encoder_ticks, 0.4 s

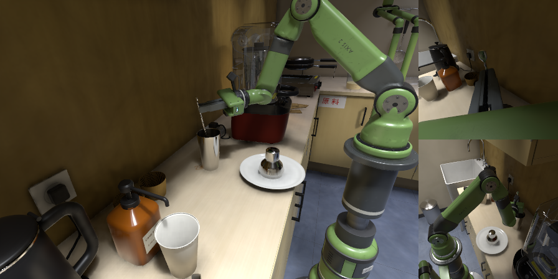R joints 8 42 120 -29 -90 29, 512 121 245, 70 71 -7, 70 -68 21, 3. Camera 158 698 462, 43 -79 -43, -89 -46 -6
2134,2521,3418,1724,1023,2383,3

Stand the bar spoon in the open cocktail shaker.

2142,2623,3399,1756,960,2340,0
